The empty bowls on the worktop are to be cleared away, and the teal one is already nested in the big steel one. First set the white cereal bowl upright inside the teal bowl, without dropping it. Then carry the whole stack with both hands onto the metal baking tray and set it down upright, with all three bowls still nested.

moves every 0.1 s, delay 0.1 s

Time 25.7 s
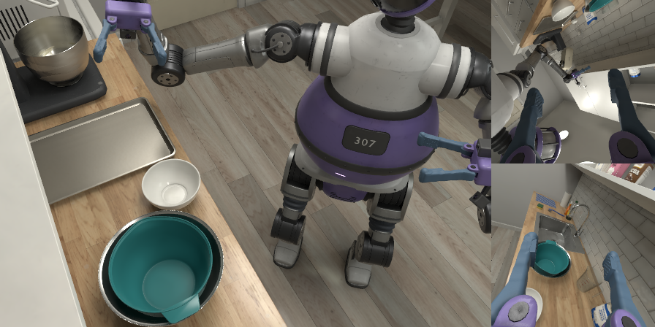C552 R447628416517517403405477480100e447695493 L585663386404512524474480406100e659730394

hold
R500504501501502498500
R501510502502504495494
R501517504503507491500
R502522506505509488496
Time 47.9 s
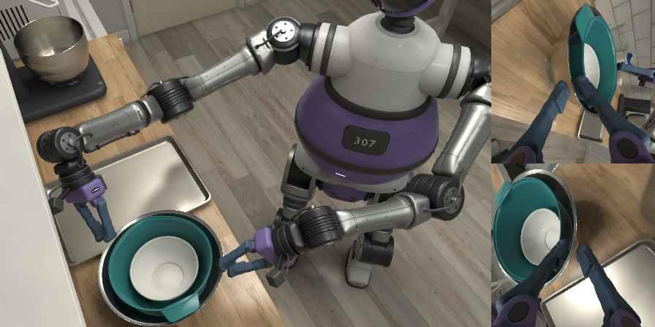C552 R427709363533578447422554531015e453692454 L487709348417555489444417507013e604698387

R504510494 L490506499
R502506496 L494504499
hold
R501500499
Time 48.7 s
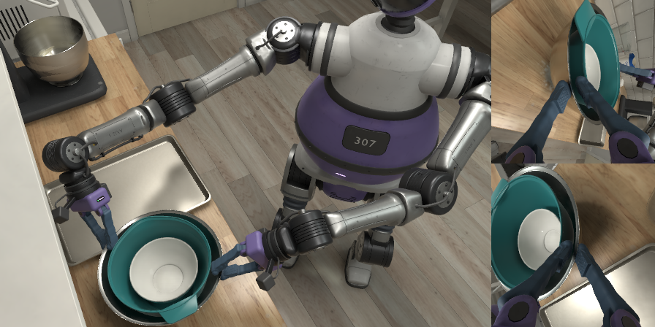C552 R427711362533578446422554531004e454693453 L485710347417555489444417507002e601697389

hold
L498503501
hold
hold
R501491500 L498493501
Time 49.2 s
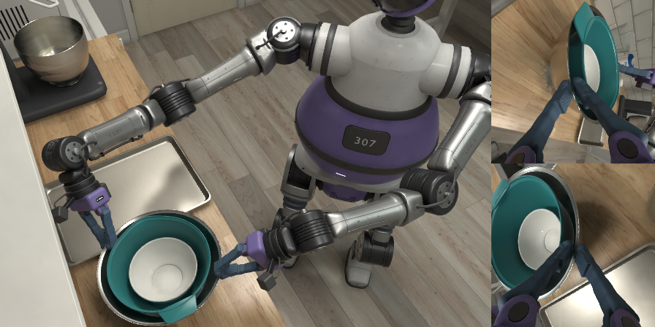C552 R427711362533578446422554532003e454693453 L485710347417555489444417507001e601697389

R500481502 L498484503
R499474511499500500500 L497475512500501501500e501490495
R500475524499501500500 L496474523500502501500e504489493
R498484537499502500500 L494483533500503501500
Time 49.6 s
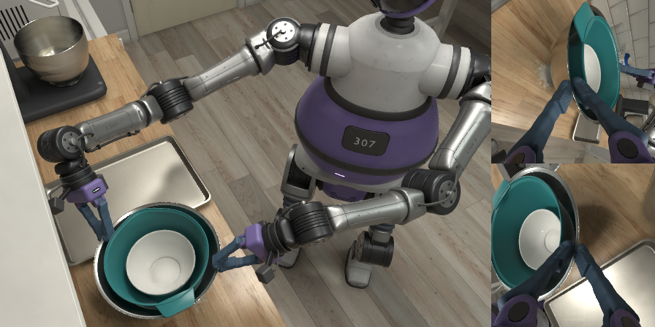C552 R427703367532578447423554533003e451691457 L484702352417555490444417507001e602693387

R497494545499503500500e490514543 L492493540500504500500
R496498548499503500500 L492498543500504500500
R496498548499502500500 L492498544500503501500
R496498548500502500500 L493498544500503501500e499501501
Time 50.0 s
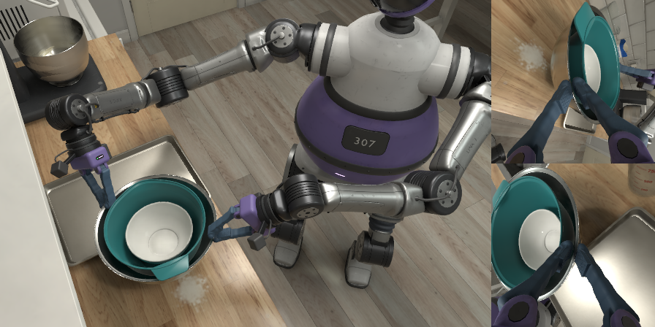C552 R424702390529578444425554537003e447696478 L481702371417555494445417510001e602696388

R497498549500502500500 L493498544500504500500e498497500
R497498547499502500500e501499548 L493498542500504500500
R497498546500502500500e505506539 L493498542500504501500e494498504
R497498546500502500500e509514530 L492498543500504501500e494493502
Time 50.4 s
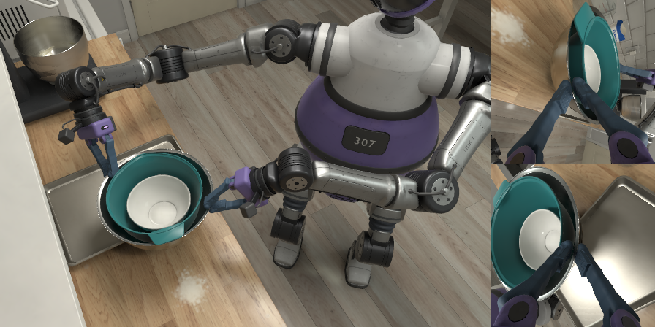C552 R422702408527578443426555540003e448696498 L478702387416555498445417513001e601696388

R497499547500503500500 L492498542500504500500
R497500545500503500500e512517523 L492498540500504500500
R497500540500502500500e510508524 L493498537500503500500e492491503
R499499531e508502522 L495498529501503501500e494489501
